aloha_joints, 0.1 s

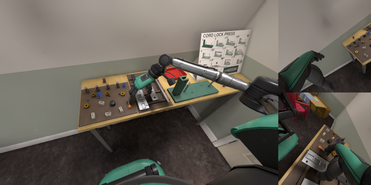R joints 63 59 -65 104 101 -64 -54, 455 -159 47, 0 0 -100, 3 100 0, 66, tips 15 6 124, 24 87 125, 6 87 126, -9 40 66, -21 39 60. L joints 94 101 -41 129 101 -91 32, 351 349 370, 0 0 -100, -100 0 0, 96, tips 15 12 123, 21 -106 124, 4 -106 125, -13 -107 122, -28 -104 102. Torso joints 222. Base. Head -18 42. Camera 144 -26 481, 60 -23 -77, -31 -95 5
[1.641, 1.758, -0.717, 2.252, 1.755, -1.595, 0.553, 1.00, 0.015, 0.012, 0.123, 0.021, -0.106, 0.124, 0.004, -0.106, 0.125, -0.013, -0.107, 0.122, -0.028, -0.104, 0.102, 1.098, 1.031, -1.126, 1.813, 1.758, -1.124, -0.951, 0.69, 0.015, 0.006, 0.124, 0.024, 0.087, 0.125, 0.006, 0.087, 0.126, -0.009, 0.040, 0.066, -0.021, 0.039, 0.060, 0.222, 0.000, 0.000, 0.000, -0.315, 0.734]

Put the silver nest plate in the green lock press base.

[1.640, 1.759, -0.718, 2.251, 1.755, -1.594, 0.552, 1.00, 0.015, 0.012, 0.123, 0.021, -0.106, 0.124, 0.004, -0.106, 0.125, -0.013, -0.107, 0.122, -0.028, -0.104, 0.102, 1.089, 1.029, -1.129, 1.806, 1.755, -1.117, -0.960, 0.69, 0.015, 0.006, 0.124, 0.024, 0.087, 0.125, 0.006, 0.087, 0.126, -0.009, 0.040, 0.065, -0.021, 0.039, 0.060, 0.222, 0.000, 0.000, 0.000, -0.315, 0.734]
